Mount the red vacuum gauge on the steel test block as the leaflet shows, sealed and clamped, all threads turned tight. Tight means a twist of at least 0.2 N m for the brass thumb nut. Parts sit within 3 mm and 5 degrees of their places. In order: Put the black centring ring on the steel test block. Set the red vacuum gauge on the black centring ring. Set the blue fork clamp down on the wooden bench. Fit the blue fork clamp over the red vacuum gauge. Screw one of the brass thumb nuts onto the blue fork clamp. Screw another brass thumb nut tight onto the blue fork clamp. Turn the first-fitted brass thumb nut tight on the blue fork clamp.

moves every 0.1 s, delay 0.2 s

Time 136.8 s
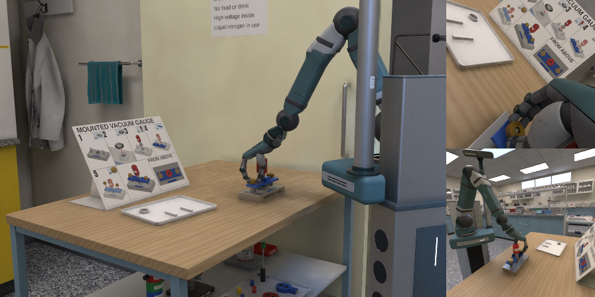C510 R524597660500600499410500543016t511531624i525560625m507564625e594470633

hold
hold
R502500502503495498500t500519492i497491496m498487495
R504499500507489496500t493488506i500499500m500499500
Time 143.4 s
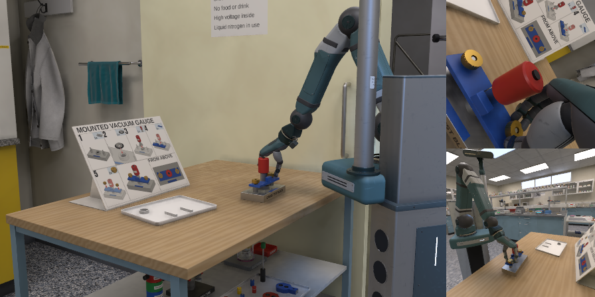C510 R541598685508598519408500539019t514530624i523567626m506562624e600469639

R500499501498503501500
Rt506529488i499489496m500487494
hold
hold
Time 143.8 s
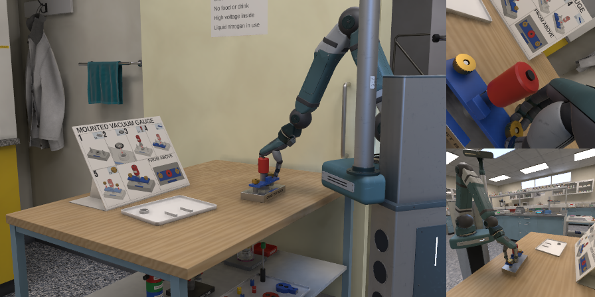C510 R541598685507599514411500545017t513530624i523563625m506562624e600469639

R500499501497505501500
R500499501494509503500
R500499501495507502500
R500499500498503501500
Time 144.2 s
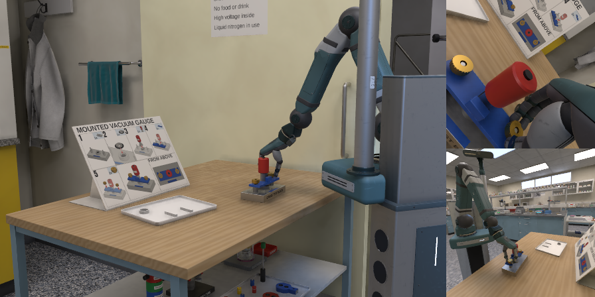C510 R541598685506599511413500549017t513530624i524563625m507562624e600469639

Rt508529488
hold
R500499500500501500500
R500499501497505502500t509529488m498486494
R500499501495508503500
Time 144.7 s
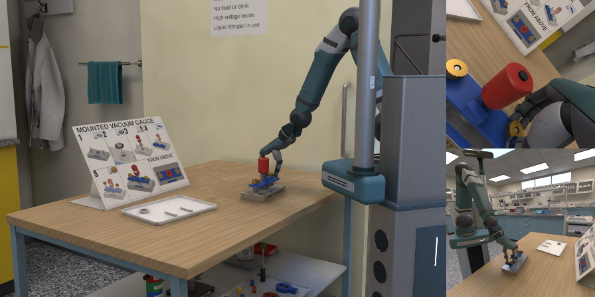C510 R541598685505600508415500553017t512530624i524562625m507563624e600469640

R500499501496507503500
hold
Rt510529487
R500499500500500500500
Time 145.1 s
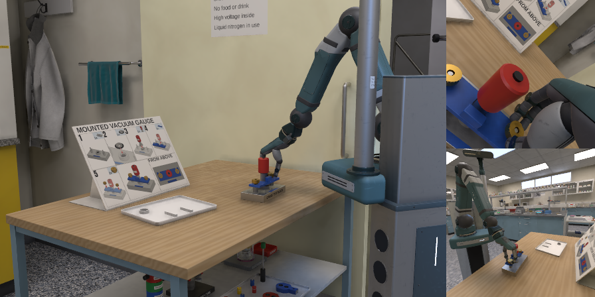C510 R541598685503600504419500559017t512530624i524562625m506562624e600469640

R499499500500501500500
R499499500497505502500
R499499500495508503500
R499499500497506503500t511529488
R499499500499503502500
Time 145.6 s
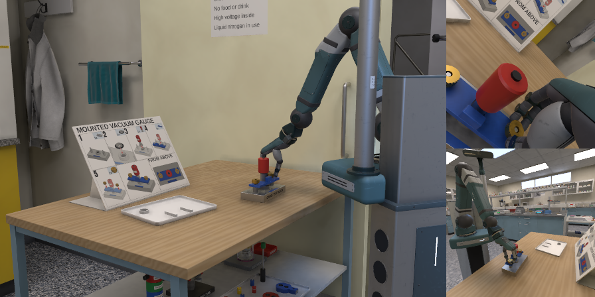C510 R542598685502600502421500562017t513531623i524563625m505562624e600470640

hold
hold
R499499500503495497500t509522492i498491497m500490496
R499499500506489495500t503508498i499497499m500497499
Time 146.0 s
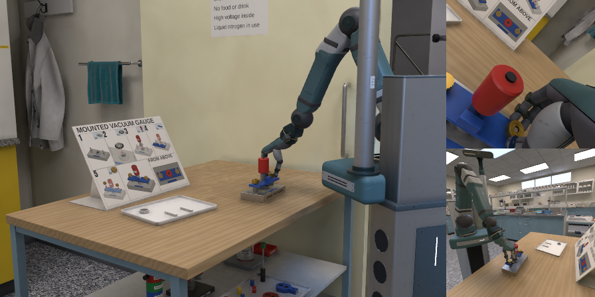C510 R542598685499600499425500566016t512531623i524563625m505562624e600470640

R499499499508486494500t500499500i500501500m500501500
R499499499509485495500t499497500i500503500m500504500
R499500498509485495500t499496500i500505500m500505500
R499500498509486495500t501493500i500508500m500508500
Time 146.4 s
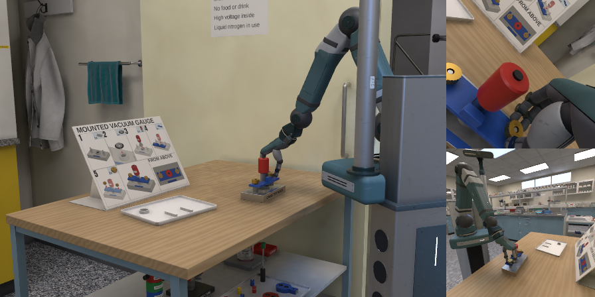C510 R542598685504600506417500556019t513529624i524564625m505562624e600469640

R500500498509486495500t502494500i500504500
R500500498509487496500t502496501m501504501
R500500498506491498500t502499501
hold
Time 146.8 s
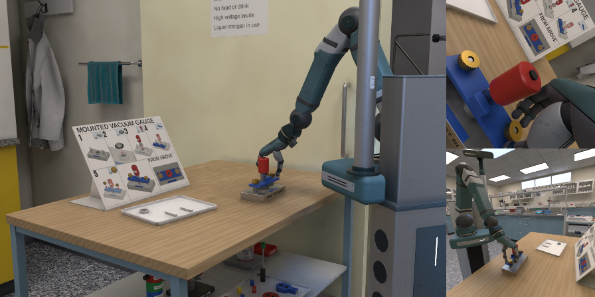C510 R541597685509597521407500538033t513523624i524571625m505570624e600469639

Rt501501500i500500501
R500500500500500500500
hold
R500500499
R500500498t500506500i500493500m500495500
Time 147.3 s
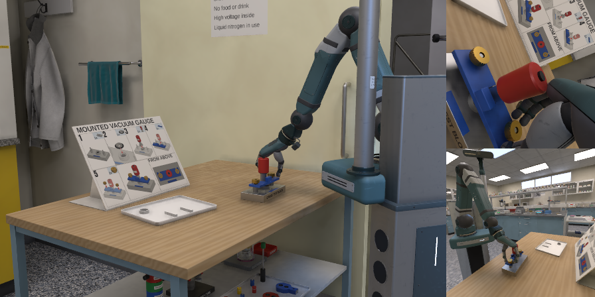C510 R541597685509596527405500530034t515522625i524571626m506571625e600469639

hold
Ri500493500m500495500
Rt500505500i500498499m500495500
R501500499500500500500t500500499m500495500
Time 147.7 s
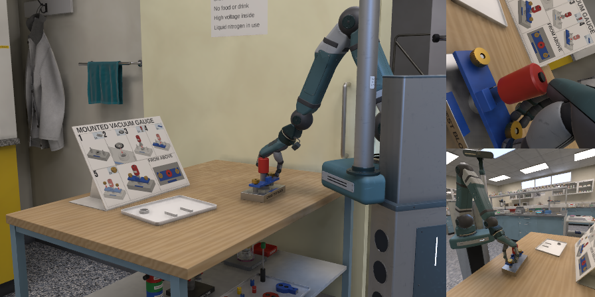C510 R541597685508596527405500530026t515527625i524568626m506567625e600469639

Rm500495500
Rt500506499i499493499m500498499
Rt501518495i498488497m500493496
Rt503528491i497482495m499488494
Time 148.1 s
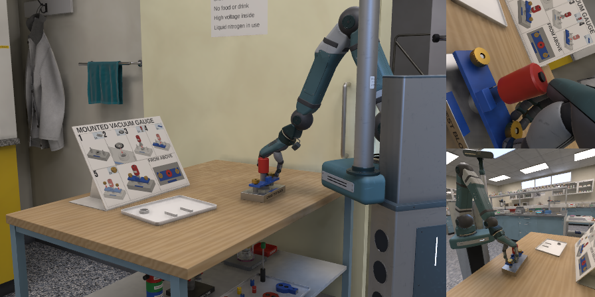C510 R541597685508596527405500530024t515527624i524568626m506563626e600469639

Rt503530488i497480493m499486493
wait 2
Rm500487494
R500500500498502500500
R500500500497504501500
R500500500496505501500
